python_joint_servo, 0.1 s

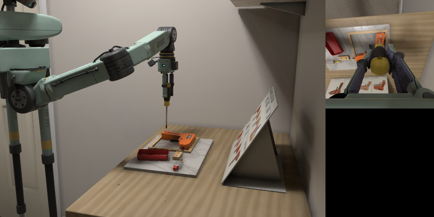R joints -17 109 -78 80 -73 105 -93, 507 479 224, 0 0 -100, -24 97 0, 31. Torso joints 608. Camera 1294 -687 449, -56 80 -21, 82 57 0
arm.servo_j([-0.300, 1.895, -1.359, 1.388, -1.280, 1.825, -1.621])
arm.gripper.move(0.031)
torso.move(0.608)

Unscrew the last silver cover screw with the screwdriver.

arm.servo_j([-0.253, 1.927, -1.399, 1.359, -1.251, 1.802, -1.178])
arm.gripper.move(0.001)
